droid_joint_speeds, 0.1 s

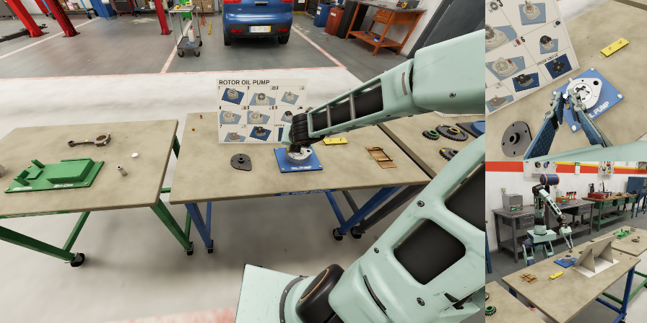R joints 40 19 57 130 79 -23 105, 559 67 127, 67 -1 -74, -3 -100 -2, 13. Torso joints 316. Base. Head 12 48. Camera -3 152 600, 65 14 -74, 21 -98 0

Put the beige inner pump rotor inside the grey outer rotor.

[0.01, 0.19, -0.20, -0.19, 0.02, -0.11, -0.04, 0.95, 0.000, 0.000, 0.000, 0.00, 0.00, 0.00]
